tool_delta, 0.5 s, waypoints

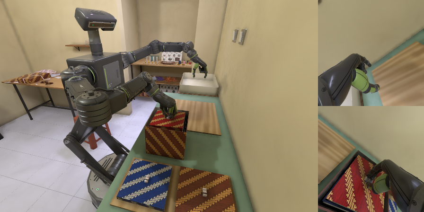R 51 393 627, 8 100 -2, 97 -8 -24, 9, tips 15 34 124, 24 58 126, 6 58 125, -9 40 59, -21 38 54. L 303 302 1037, 1 100 0, -97 1 25, 43, tips 15 -7 125, 15 -86 126, 6 -44 75, -10 -40 66, -21 -39 60. Base. Camera 581, 0 47 88, 100 0 0

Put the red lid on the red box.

R499500511500500500491t502516495i499493498m500494498r500500500l500500500 L501500500500500500499i500500500m500500500r500500500l500500500 B501500500
